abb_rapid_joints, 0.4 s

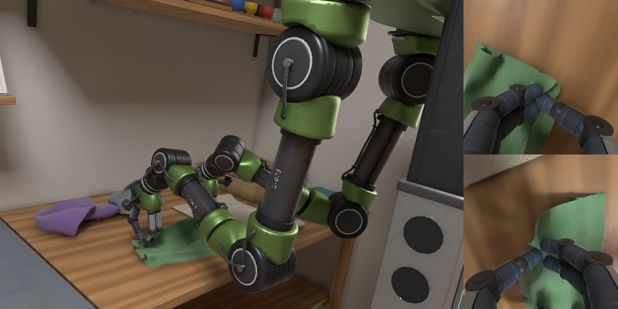R joints -40 8 109 -32 -84 -138, 482 35 66, 8 0 -100, -99 14 -8, 0, tips 0 -8 142, 12 8 144, -12 9 145. L joints -6 1 112 -10 -75 -166, 522 195 32, 0 0 -100, 99 16 0, 0, tips 0 4 142, 12 -6 144, -12 -6 144. Torso joints 588. Base. Camera -289 831 533, 63 -74 -23, -73 -67 13
T_ROB_R: MoveAbsJ [-40.4,7.6,109.3,-31.5,-84.0,-137.6], vmax, fine, tool0;
T_ROB_R: g_MoveTo 0.0;
T_ROB_R: Set_thumb [0.0,-7.6,142.5];
T_ROB_R: Set_index [11.5,7.9,144.4];
T_ROB_R: Set_middle [-11.5,8.9,144.5];
T_ROB_L: MoveAbsJ [-5.9,0.9,112.5,-10.0,-74.6,-165.9], vmax, fine, tool0;
T_ROB_L: g_MoveTo 0.0;
T_ROB_L: Set_thumb [0.0,4.3,141.6];
T_ROB_L: Set_index [11.5,-6.1,144.5];
T_ROB_L: Set_middle [-11.5,-6.0,144.2];
Set_torso [587.6];
Set_base [0.0,0.0,0.0];

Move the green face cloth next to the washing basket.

T_ROB_R: MoveAbsJ [-40.4,7.5,109.3,-31.5,-84.0,-137.5], vmax, fine, tool0;
T_ROB_R: g_MoveTo 0.1;
T_ROB_R: Set_thumb [0.0,6.2,135.5];
T_ROB_R: Set_index [11.5,-3.1,139.4];
T_ROB_R: Set_middle [-11.5,-2.7,139.5];
T_ROB_L: MoveAbsJ [-5.1,-1.2,120.8,-9.5,-77.1,-166.9], vmax, fine, tool0;
T_ROB_L: Set_thumb [0.0,-8.8,135.7];
T_ROB_L: Set_index [11.5,4.0,140.1];
T_ROB_L: Set_middle [-11.5,4.0,139.9];
Set_base [0.0,0.1,0.0];
